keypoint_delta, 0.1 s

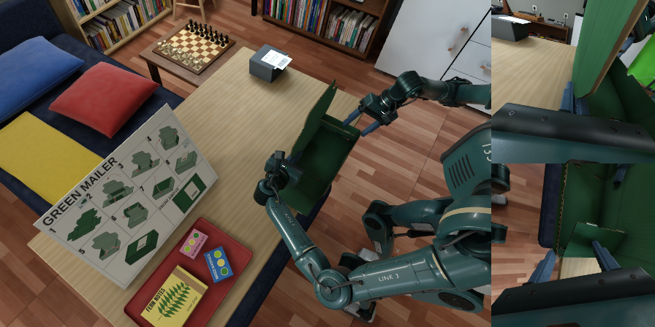R 370 802 646, -49 87 -6, -86 -47 17, 70. L 171 832 560, 53 26 80, 83 3 -56, 3. Base. Camera 1704, 0 85 53, 100 0 0

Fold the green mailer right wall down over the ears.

R488506498510500514512510489 L501504500497498504504498499
